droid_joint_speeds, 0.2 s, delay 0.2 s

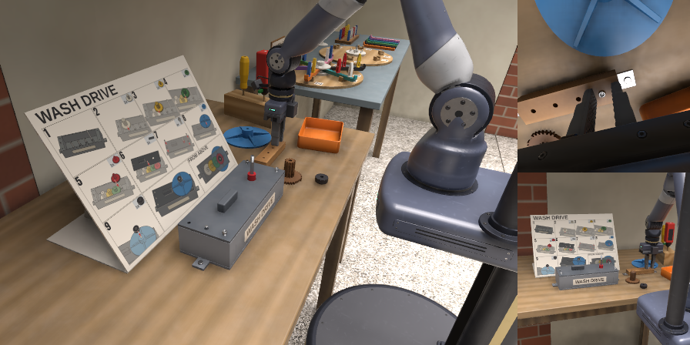R joints 7 41 97 0 42 -7, 476 -49 34, 0 0 -100, 0 -100 0, 22. Torso joints 496. Base. Camera 154 855 493, 33 -79 -51, -91 -41 4

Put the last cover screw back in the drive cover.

[0.00, 0.00, 0.00, 0.00, 0.00, 0.00, 0.98, 0.000, 0.000, 0.000, 0.00]
